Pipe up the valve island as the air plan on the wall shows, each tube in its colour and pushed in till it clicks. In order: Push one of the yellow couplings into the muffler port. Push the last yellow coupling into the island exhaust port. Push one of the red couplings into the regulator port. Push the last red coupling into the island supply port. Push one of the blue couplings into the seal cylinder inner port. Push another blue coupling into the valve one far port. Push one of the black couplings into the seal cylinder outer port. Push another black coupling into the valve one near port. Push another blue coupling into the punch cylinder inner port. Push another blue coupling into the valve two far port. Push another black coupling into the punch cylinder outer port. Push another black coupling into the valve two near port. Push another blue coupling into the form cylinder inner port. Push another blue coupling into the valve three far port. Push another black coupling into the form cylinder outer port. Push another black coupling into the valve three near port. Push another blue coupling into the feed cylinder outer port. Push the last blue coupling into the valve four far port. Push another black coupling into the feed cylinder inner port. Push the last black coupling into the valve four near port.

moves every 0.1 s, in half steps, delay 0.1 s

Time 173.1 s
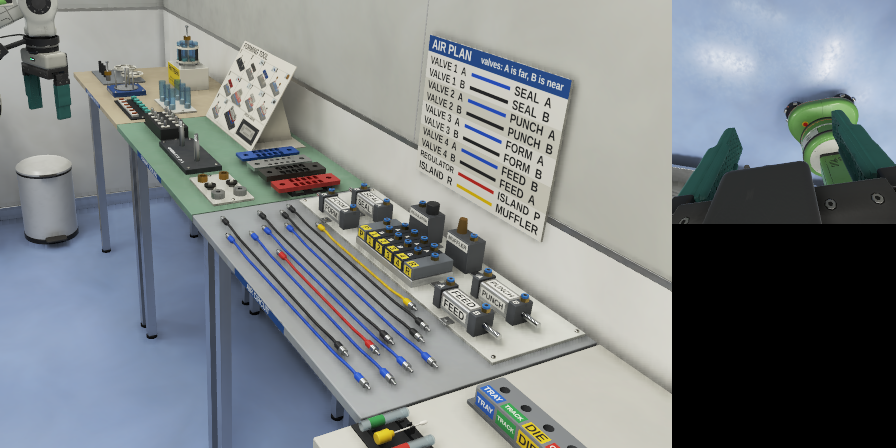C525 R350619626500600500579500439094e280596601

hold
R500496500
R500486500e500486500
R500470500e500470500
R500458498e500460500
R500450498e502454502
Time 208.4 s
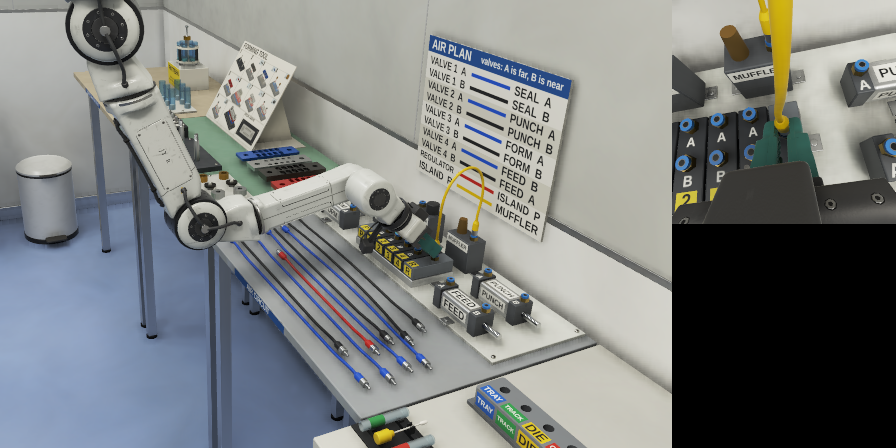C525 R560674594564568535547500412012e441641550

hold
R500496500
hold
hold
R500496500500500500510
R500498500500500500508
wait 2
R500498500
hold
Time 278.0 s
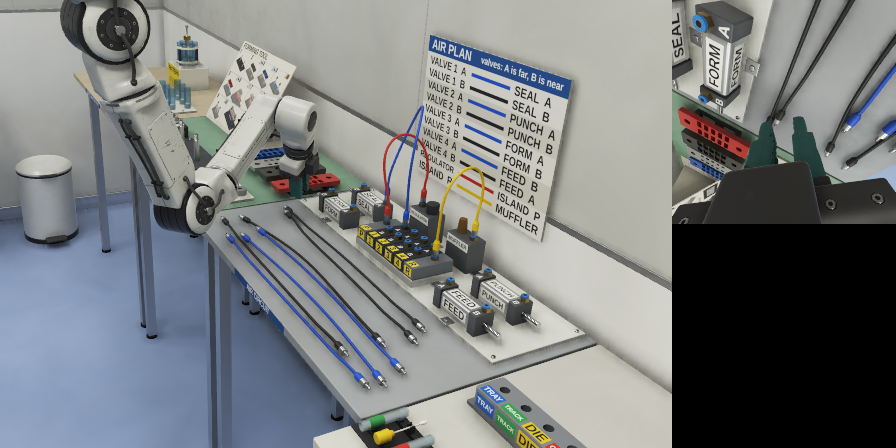C525 R483669652498590543447536423020e436640563

R488530559515528545500
R489532557515528543500
R493528548514524537500
R494524536512520531500
R498518526511516525500
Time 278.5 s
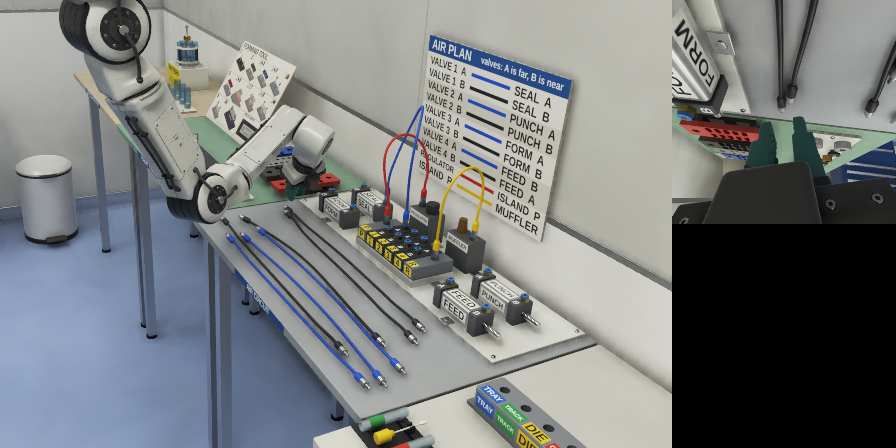C525 R481677667477579557420519442020e440637568

R497514518507512516500
R500506508504506508500
hold
hold
hold
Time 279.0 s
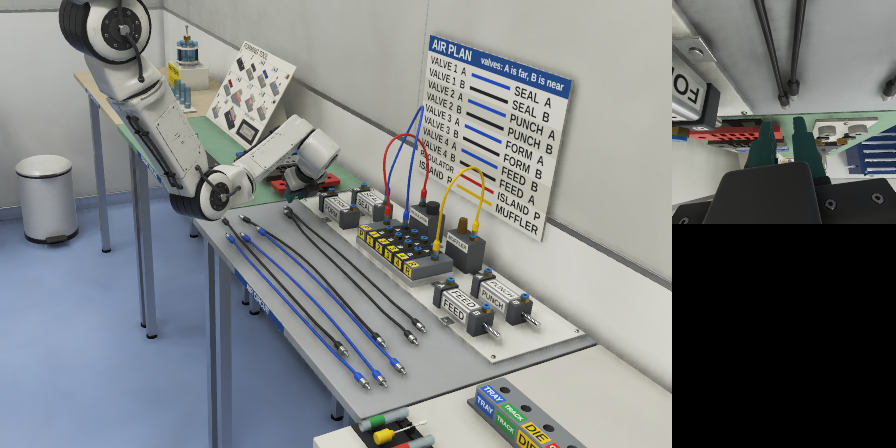C525 R480679670473574562415512449020e440637569

R494502508500500502500
R489504519498500506500
R484508531496500508500
R480512539495500510500
R478520541493500510500
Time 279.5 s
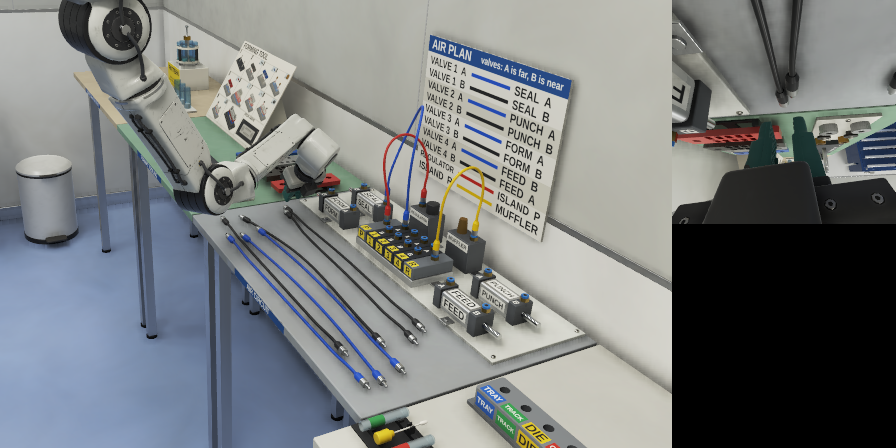C525 R477681676469574560414506449020e442634574

R482526537495500510500
R486532527498500506500
R491534515498500504500
R496528506
R500520500
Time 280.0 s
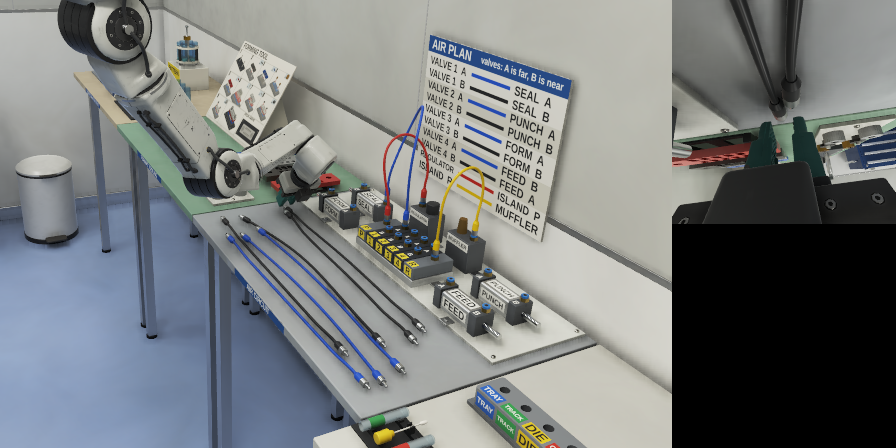C525 R474689682465574557414500448020e445630580

R504510492
R509502487
R511500483
R509500485
R505500490
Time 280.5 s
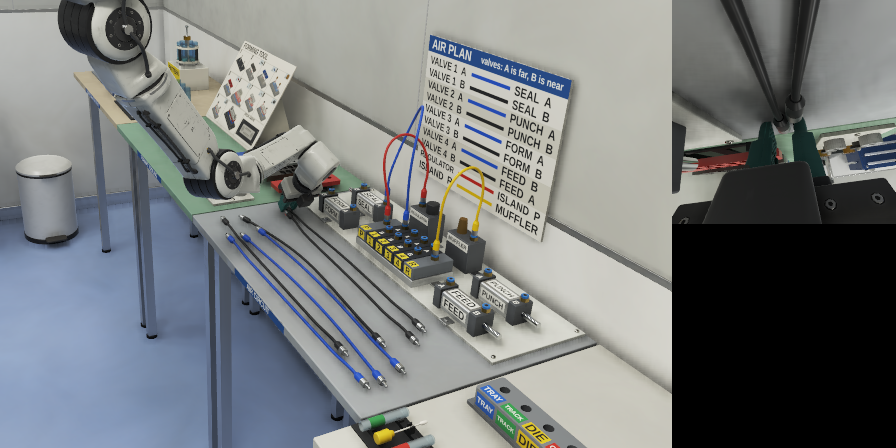C525 R476691679465574558414500448020e445631579

hold
hold
R500500500500500500480
hold
hold
hold
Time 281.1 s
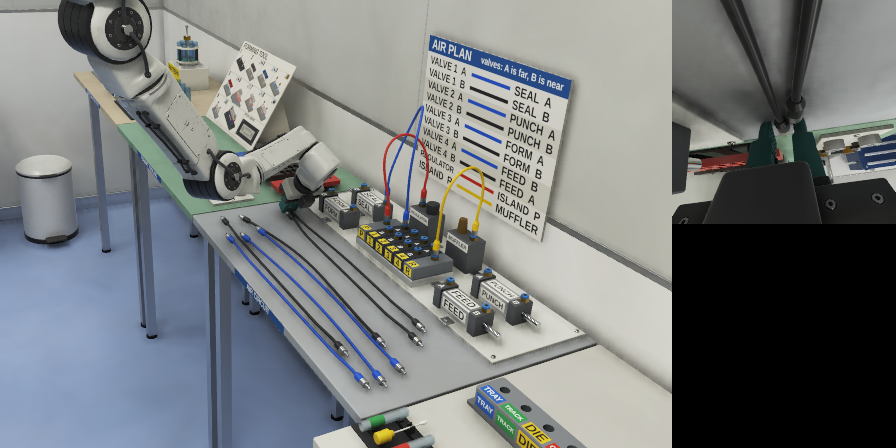C525 R476691679465574558414500448018e445631579

hold
hold
hold
hold
hold
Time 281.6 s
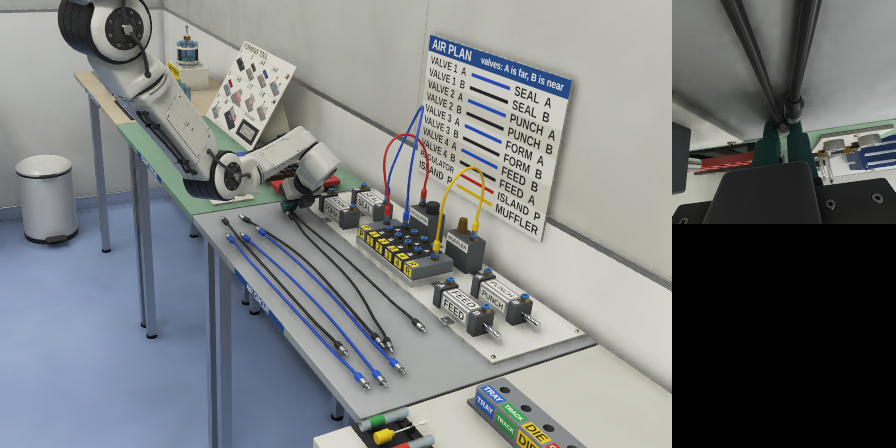C525 R476691679465574558414500448012e445631579

hold
R500476498500498494500
R500452498503494488500
R502434498505488476500
R504430496506482464500
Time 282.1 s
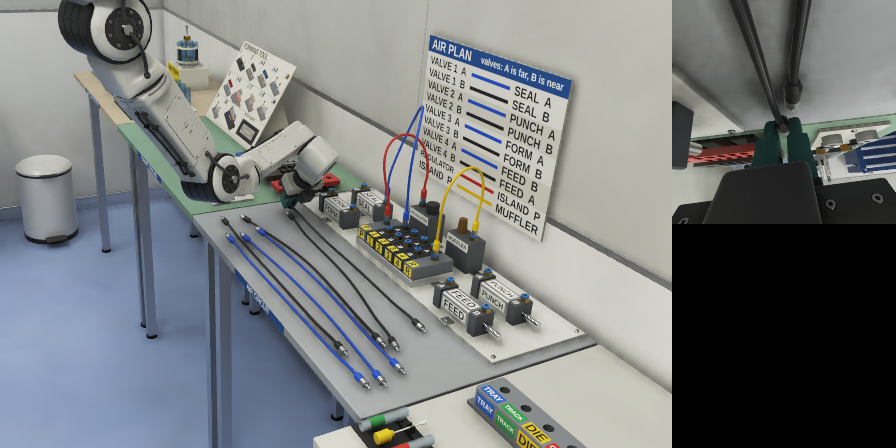C525 R476684678468575558416506446012e443633576

R504436494507478456500
R506446496505478454500
R506456496503478454500e493508486
R508460494501478452500e495508486
R508466494499478452500
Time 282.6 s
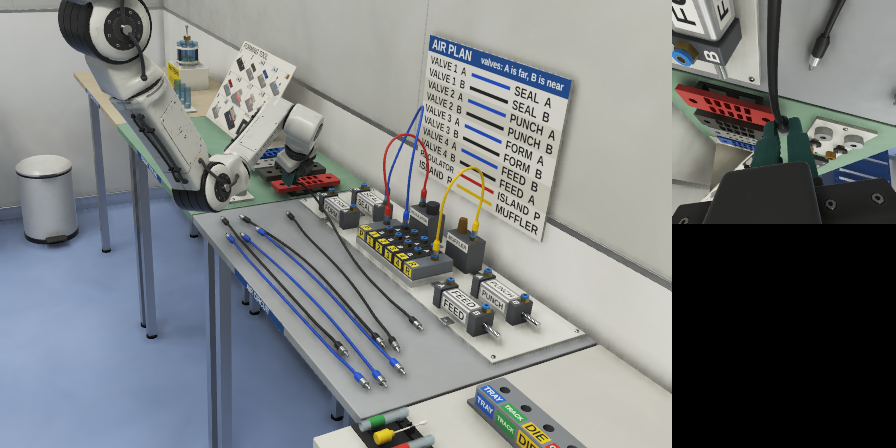C525 R478669677489582557438539432012e440636572

R508472494495480452500
R510476495493480451500
R512478495493480451500
R510484493489478453500
R510488493487478453500
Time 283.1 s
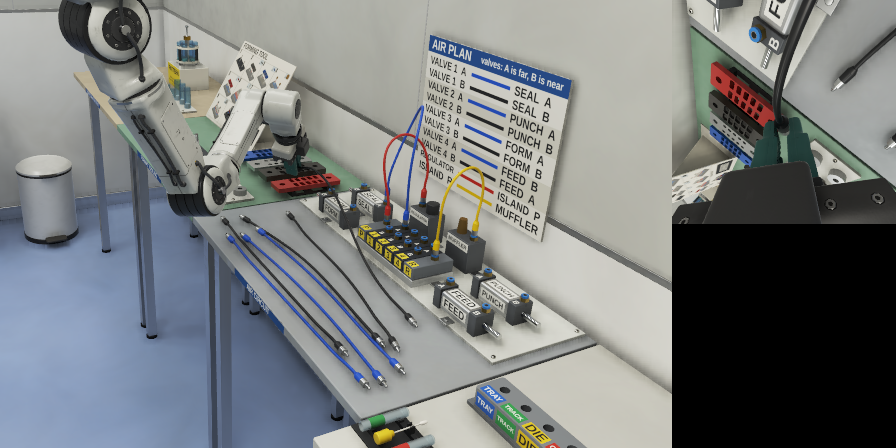C525 R480663676515584553474555421012e438637571

R512492493485478455500
R514496495483478455500
R518500495481480457500
R524502497479480457500
R534502502476478459500
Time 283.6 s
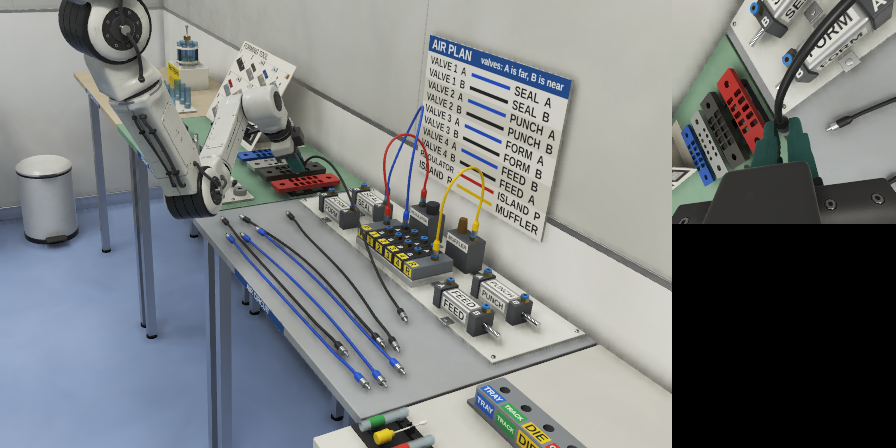C525 R484661674539580545512544411012e437637571

R544504509474478458500
R565506522474480458500e537476524
R584510533474480462500
R604510544478482469500
R609512551483486477500
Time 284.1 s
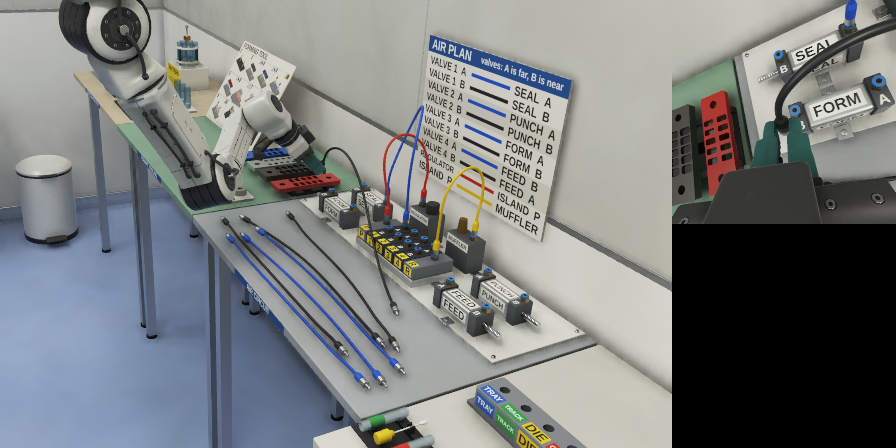C525 R501663680560571537541513409012e446630579

R599512548489490485500
R582516543494494492500
R558518534496496496500
R541518522
R519512511
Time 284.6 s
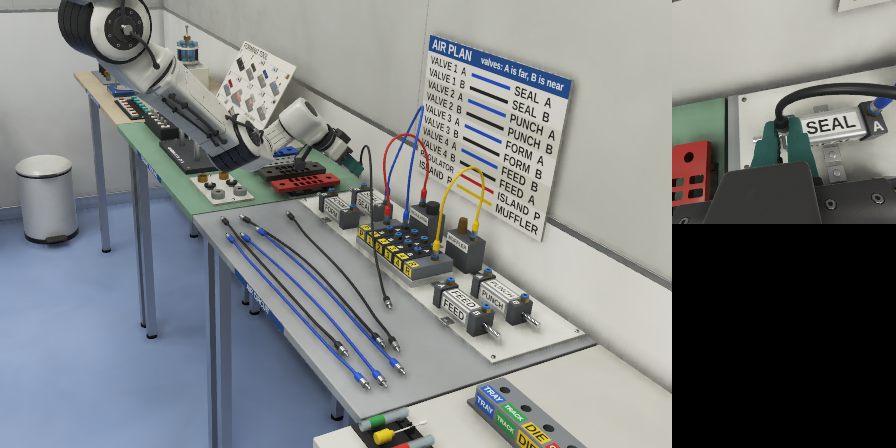C525 R523668691565567535548500412012e453615594

hold
hold
hold
hold
R500504498
R502508498500500498500
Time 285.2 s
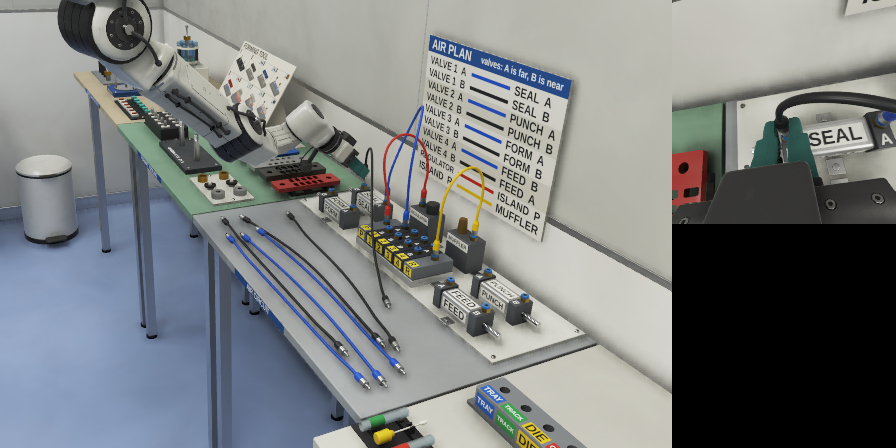C525 R525669692565568535548501412012e453615595

R500510498
R500508500
R498508500
R500508500
R500508500498500502500
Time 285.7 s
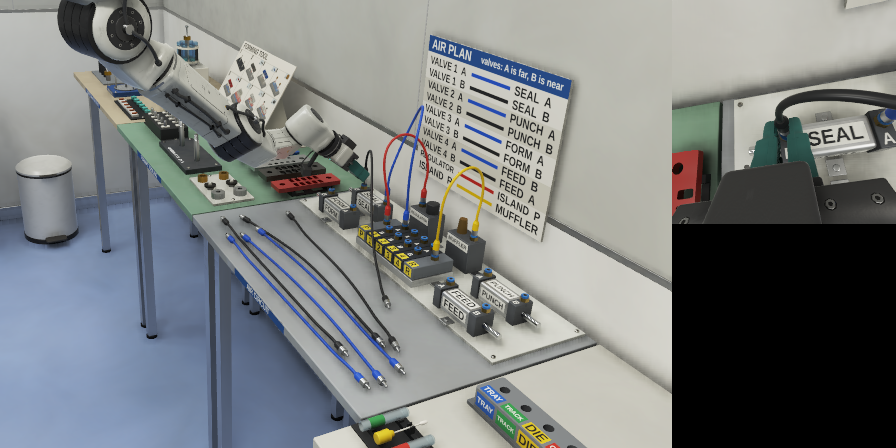C525 R525672691565567535548500412012e452614596

R500508500
hold
hold
R498512498500500502500
R498518498
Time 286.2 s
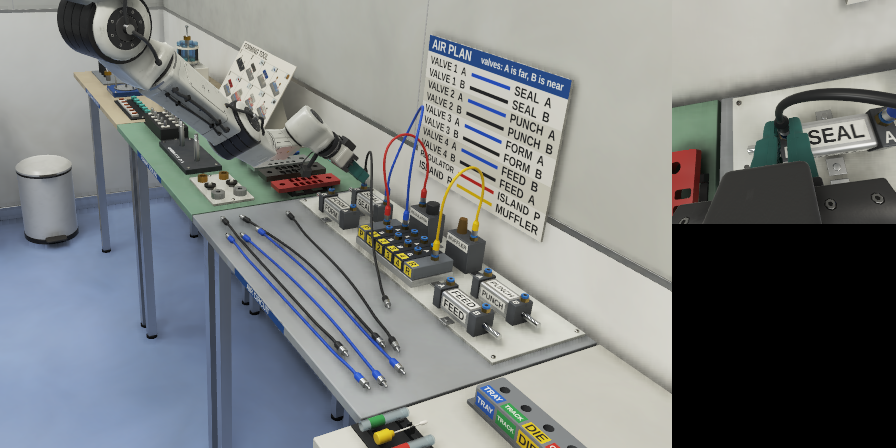C525 R525672691565567535547500412012e452614597

R496524498498500504500
R496526496498500506500
R494530496498500508500
R494534496
R494538496
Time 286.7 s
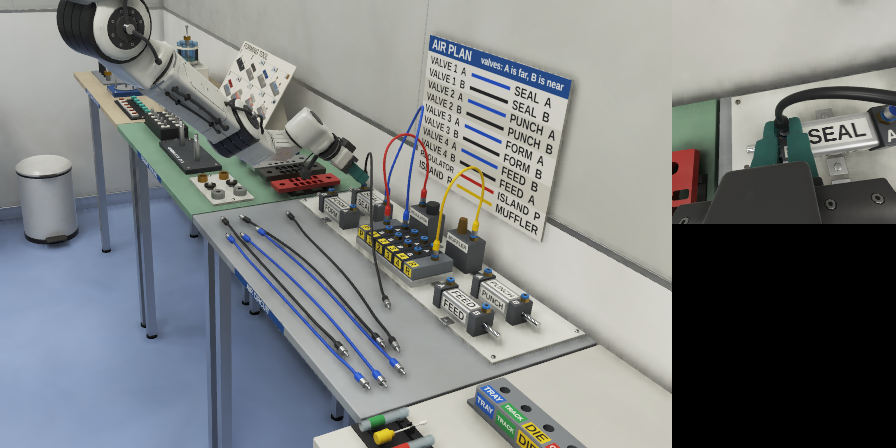C525 R525673691565567535547500412012e452613598

R494540494496500508500
R494540494
R492538494495498510500
hold
hold
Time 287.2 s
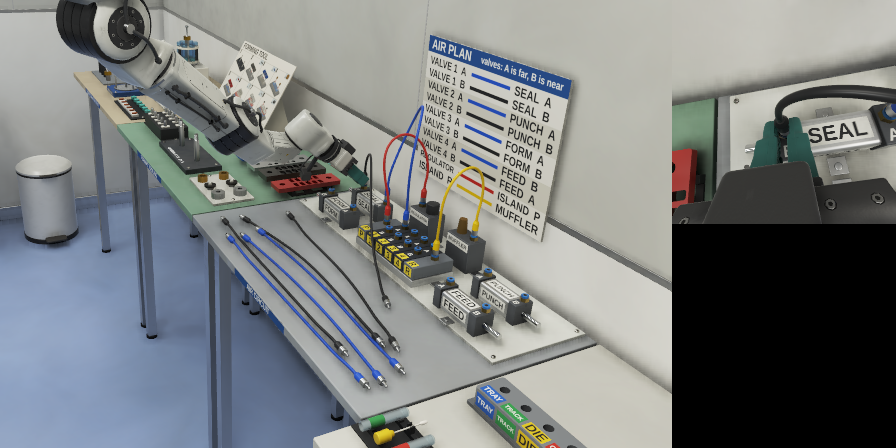C525 R525675691565567534547499412012e451612599

R496526496498498506500
R498516498498498504500
R500506498500498502500
R500498500
R500496500500500500500
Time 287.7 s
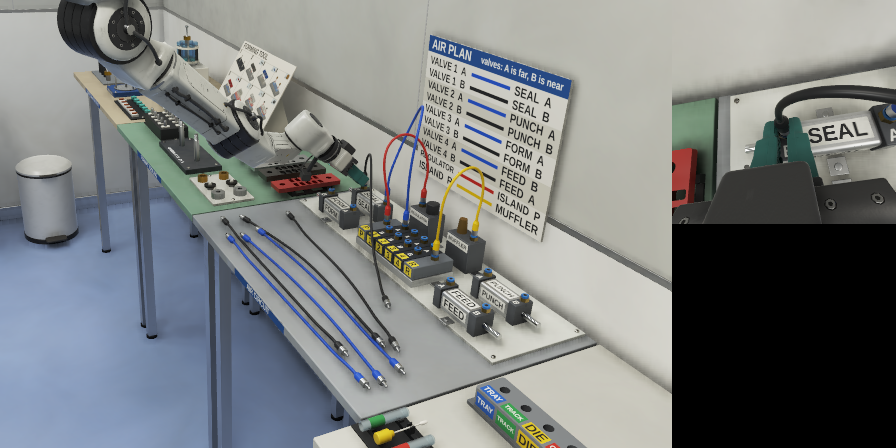C525 R525675691565567535548500412012e452614598

R500496500500500500500
hold
hold
R500496500500500500510
R500498500500500500508
hold
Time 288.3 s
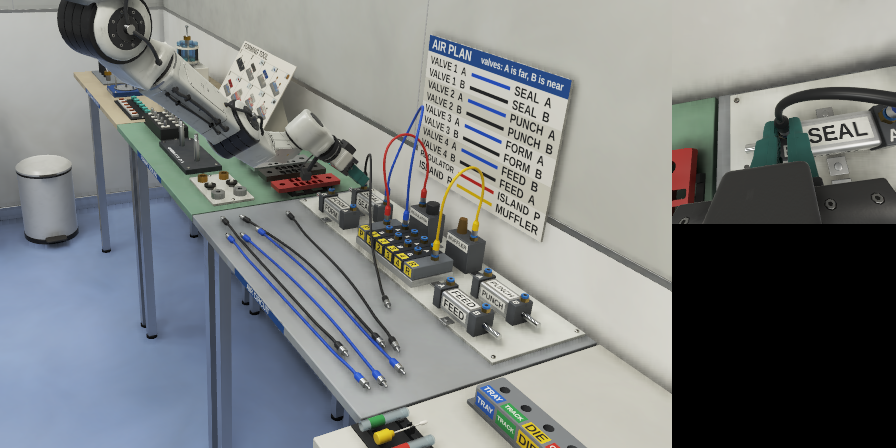C525 R525675691565568535548500412012e452613598

R500498500
hold
hold
hold
hold
hold
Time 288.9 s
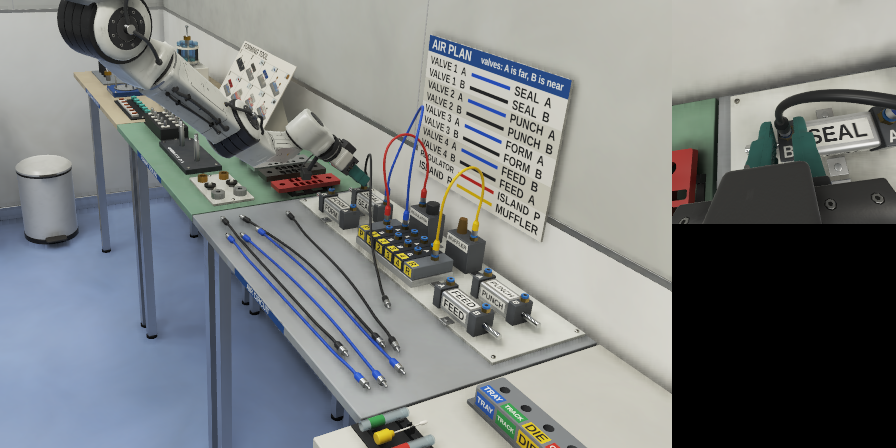C525 R525674691565568535548500412020e452613598

R481490489
R459476478500498498500
R438466462498496498500
R425462449494496498500
R416464431490494495500
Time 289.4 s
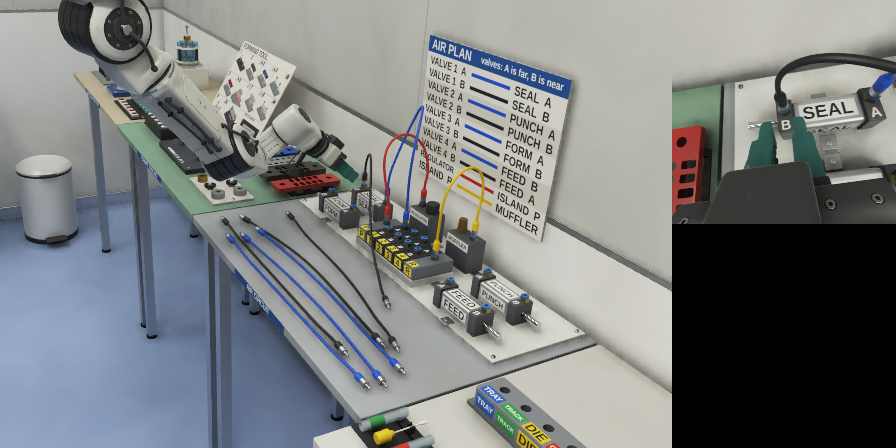C525 R515669686565568536550498413020e451622588

R413468417486490495500
R422476401480488495500
R436480390476486497500
R457486379470482498500
R476490372466480500500
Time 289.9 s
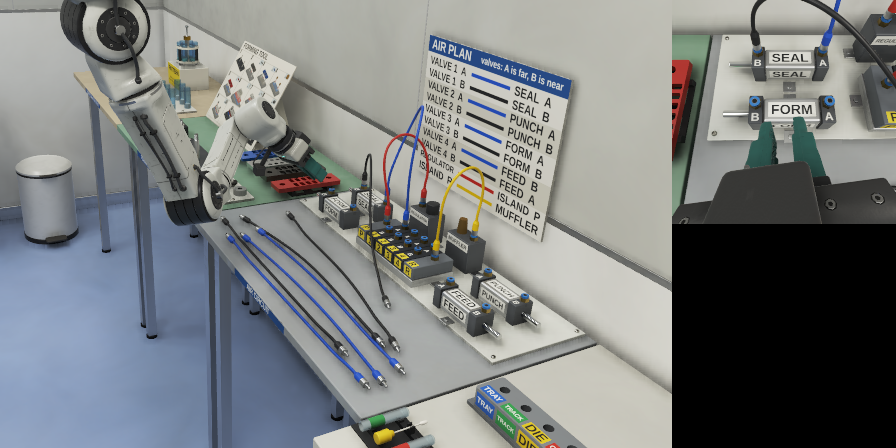C525 R494661658562572531560481422020e434641562

R498498368462480504500
R514504367460480506500
R530510370455478509500
R542514374453478513500
R551516383453478515500
